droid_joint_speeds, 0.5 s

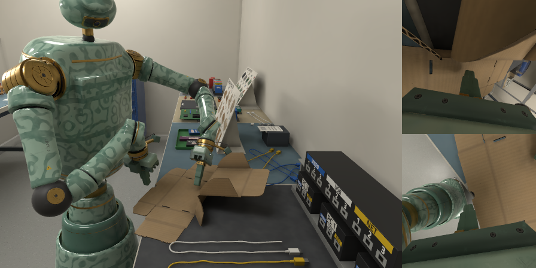R joints 31 25 -63 130 79 -122 35, 277 -29 838, 3 28 -96, 100 -8 1, 0. L joints 74 35 -96 98 100 -49 68, 446 34 834, 0 -58 -81, -1 -81 58, 0. Torso joints 326. Base. Camera 748 -819 1340, -30 89 -34, 94 33 2

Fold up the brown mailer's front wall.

[0.02, -0.01, -0.03, -0.01, 0.03, -0.02, -0.05, 1.00, 0.00, 0.00, 0.00, 0.00, 0.00, 0.00, 0.00, 1.00, 0.000, 0.000, 0.000, 0.000]
